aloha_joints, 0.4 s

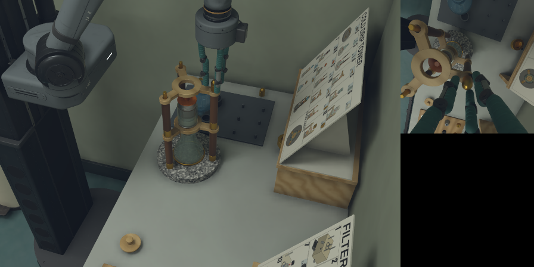R joints 48 -78 23 96 -20 73 37, 481 61 1083, -1 1 -100, 48 88 0, 30. Torso joints 830. Camera 726 -842 1852, -21 67 -72, 95 30 0
[0.845, -1.353, 0.394, 1.674, -0.344, 1.267, 0.650, 0.24, 0.830]

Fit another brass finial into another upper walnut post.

[0.819, -1.327, 0.356, 1.646, -0.373, 1.349, 0.622, 0.27, 0.830]
